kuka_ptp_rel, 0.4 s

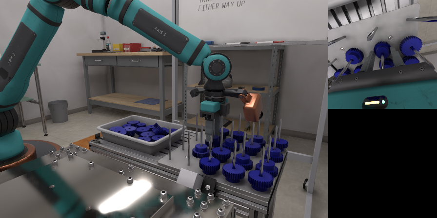R joints -6 34 88 0 58 25, 921 83 32, 0 0 -100, 33 94 0, 44. Camera 960 -615 300, -27 93 -25, 96 28 -1

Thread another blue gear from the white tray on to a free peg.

PTP_REL {A1 -0.01, A2 -1.36, A3 -1.40, A4 0.00, A5 2.75, A6 0.01}
